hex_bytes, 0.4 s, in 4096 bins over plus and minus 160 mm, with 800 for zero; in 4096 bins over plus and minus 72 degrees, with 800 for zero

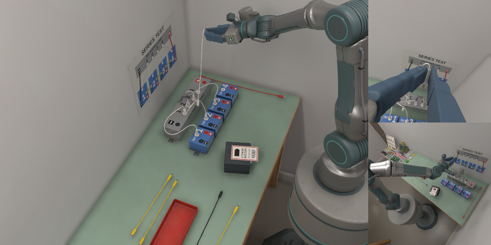R 30 905 1257, -84 34 42, 44 0 90, 7. Camera 1447, -5 75 66, 100 7 0

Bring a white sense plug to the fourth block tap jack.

5B98D6461800800800F1C
